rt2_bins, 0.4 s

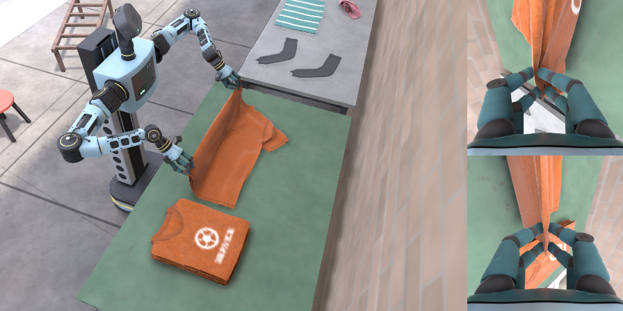R 487 -328 163, 67 0 -74, 74 -1 67, 0, tips 18 -6 131, 19 10 131, -19 9 131, -19 -6 131. L 490 274 163, 67 0 -74, -74 0 -67, 0, tips 19 -4 127, 19 -20 130, -19 -11 133, -19 6 131. Base. Camera 937 -1150 1366, -19 62 -76, 94 34 4

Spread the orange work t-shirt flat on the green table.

0 118 128 93 128 129 128 255 128 128 128 128 128 128 128 128 128 128 128 128 118 129 93 128 128 128 255 128 128 128 128 128 128 128 128 128 128 128 128 128 128 128
